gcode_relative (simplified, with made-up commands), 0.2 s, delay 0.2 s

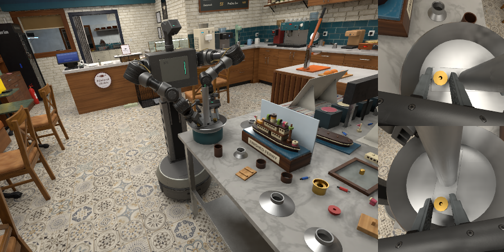R 524 2 123, -26 56 -79, 90 43 0, 33. L 517 122 123, 61 -7 -79, -11 -99 1, 33. Base. Camera 1598 -412 680, -85 28 -44, 35 93 -9

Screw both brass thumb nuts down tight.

T1 G91 G1 X0.1 Y0.0 Z0.0 A0.2 B0.1 C0.6 S32.6
T2 G91 G1 X-0.1 Y0.5 Z0.1 A0.0 B-0.1 C0.2 S33.1
